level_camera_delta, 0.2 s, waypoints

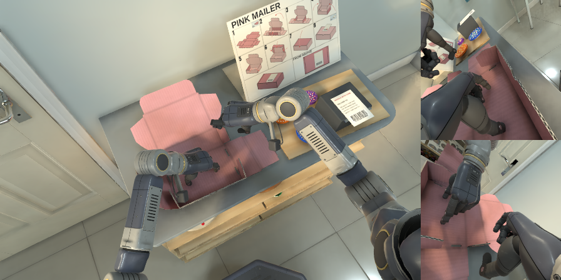R 11 824 457, -22 96 17, -97 -24 8, 30, tips 16 16 107, 16 78 107, 6 44 74, -10 41 65, -22 39 59. L -73 899 338, 0 100 1, -88 0 -47, 53, tips 15 0 124, 16 -93 125, 6 -44 73, -10 -40 65, -22 -40 59. Base. Camera 915, -5 89 46, 100 6 0

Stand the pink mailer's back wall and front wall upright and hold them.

R498499504477518505501t499500500i500500500m500500500r500500501l500500500 L497517499499499500496t500497500i498502501m500500499r500500499l500500500 B500500500
